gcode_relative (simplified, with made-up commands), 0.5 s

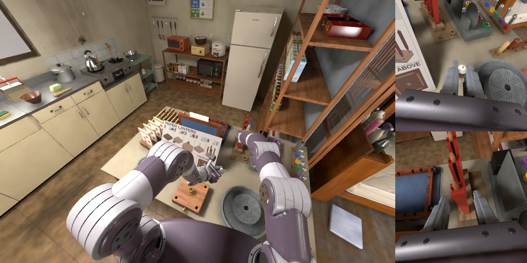R 749 -174 951, 75 -14 -65, -19 -98 0, 46. L 438 -40 969, 57 -59 -58, -71 -71 2, 15. Base. Camera 23 14 1671, 69 13 -71, 18 -98 0

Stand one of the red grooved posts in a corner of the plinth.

T1 G91 G1 X6.7 Y-0.3 Z-3.5 A-0.3 B-0.2 C0.0 S7.1
T2 G91 G1 X0.0 Y0.0 Z0.0 A0.0 B0.0 C0.0 S0.0
